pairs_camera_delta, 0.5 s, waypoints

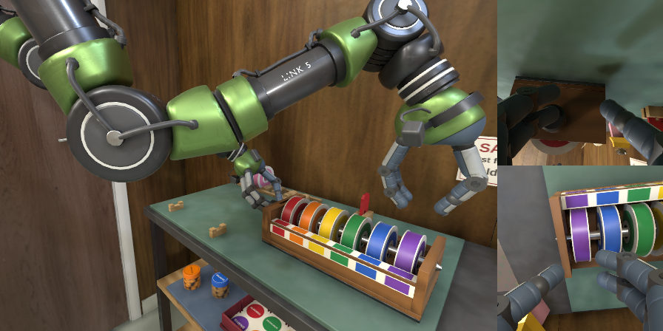R 248 49 354, 10 93 36, -70 -19 69, 29, tips 0 -23 145, 12 23 147, -12 23 147. L 57 89 616, 49 81 -33, 72 -16 68, 37, tips 0 27 145, 12 -27 146, -12 -27 146. Base. Camera 1155, 1 -97 -24

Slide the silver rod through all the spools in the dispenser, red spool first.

R: position x=+0 y=+0 z=+0 grip=+1 thumb thumb_x=+0 thumb_y=+1 thumb_z=+0 index index_x=+0 index_y=+0 index_z=+0 middle middle_x=+0 middle_y=+0 middle_z=+0 | L: position x=+4 y=+1 z=-4 rotation rx=+0.4 ry=-0.2 rz=+0.2 grip=+1 index index_x=+0 index_y=+0 index_z=+1 middle middle_x=+0 middle_y=+0 middle_z=+0 | base forward=+0 left=+0 turn_left=+0.0
